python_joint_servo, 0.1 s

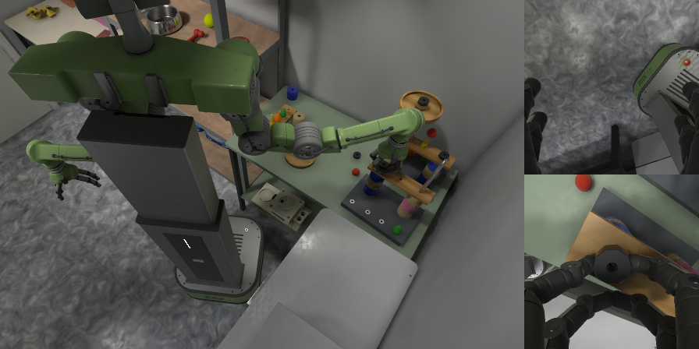R joints 82 11 53 47 122 145 132, 148 -691 965, 1 0 -100, -4 -100 0, 27, tips 18 -20 145, 18 22 146, -18 5 140, -18 -5 140. L joints 102 -30 52 81 132 131 151, 12 507 842, 0 0 -100, 51 -86 0, 126, tips 18 74 147, 18 -74 147, -18 -74 147, -18 74 147. Torso joints 757. Base. Camera -546 -357 1942, 53 9 -84, 12 -99 -3
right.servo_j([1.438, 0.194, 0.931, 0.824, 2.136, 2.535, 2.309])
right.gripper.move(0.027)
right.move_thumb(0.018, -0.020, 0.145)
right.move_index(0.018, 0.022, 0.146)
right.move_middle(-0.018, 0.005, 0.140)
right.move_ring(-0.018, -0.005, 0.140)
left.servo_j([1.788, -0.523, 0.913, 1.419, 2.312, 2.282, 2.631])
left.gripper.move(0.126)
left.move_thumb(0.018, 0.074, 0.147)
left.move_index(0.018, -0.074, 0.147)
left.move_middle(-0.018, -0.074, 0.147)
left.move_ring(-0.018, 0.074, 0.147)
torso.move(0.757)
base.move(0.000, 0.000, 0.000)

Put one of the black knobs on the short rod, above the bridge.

right.servo_j([1.438, 0.180, 0.933, 0.847, 2.114, 2.558, 2.482])
right.gripper.move(0.012)
right.move_thumb(0.018, 0.015, 0.126)
right.move_index(0.018, -0.028, 0.113)
right.move_middle(-0.018, -0.025, 0.119)
right.move_ring(-0.018, 0.025, 0.119)
left.servo_j([1.790, -0.527, 0.922, 1.421, 2.305, 2.293, 2.623])
torso.move(0.754)
